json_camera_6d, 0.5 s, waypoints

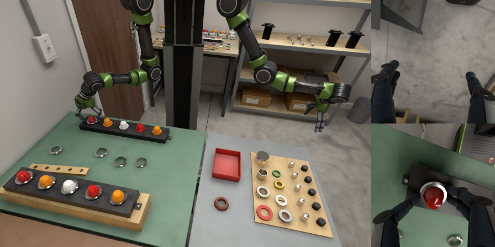R -512 -22 1106, -1 76 65, 98 -12 16, 52, tips 0 -34 144, 12 35 146, -12 34 146. L 705 -15 1136, -3 76 65, -1 -65 76, 126, tips 0 75 145, 12 -74 147, -12 -74 147. Camera 761, 3 -76 -65
{"right": {"position": [-0.512, -0.022, 1.106], "rotation": [-0.204, -0.637, 0.743, 0.979, -0.123, 0.164], "gripper": 0.052, "thumb": [0.000, -0.034, 0.144], "index": [0.012, 0.035, 0.146], "middle": [-0.012, 0.034, 0.146]}, "left": {"position": [0.705, -0.015, 1.136], "rotation": [-0.999, -0.019, -0.026, -0.007, -0.648, 0.761], "gripper": 0.126, "thumb": [0.000, 0.075, 0.145], "index": [0.012, -0.074, 0.147], "middle": [-0.012, -0.074, 0.147]}}

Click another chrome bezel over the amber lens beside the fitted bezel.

{"right": {"position": [-0.540, -0.025, 1.040], "rotation": [-0.209, -0.636, 0.743, 0.978, -0.126, 0.167], "gripper": 0.073, "thumb": [0.000, -0.045, 0.145], "index": [0.012, 0.045, 0.146], "middle": [-0.012, 0.045, 0.146]}, "left": {"position": [0.705, -0.015, 1.137], "rotation": [-0.999, -0.019, -0.025, -0.007, -0.648, 0.761], "gripper": 0.126, "thumb": [0.000, 0.075, 0.145], "index": [0.012, -0.074, 0.147], "middle": [-0.012, -0.074, 0.147]}}
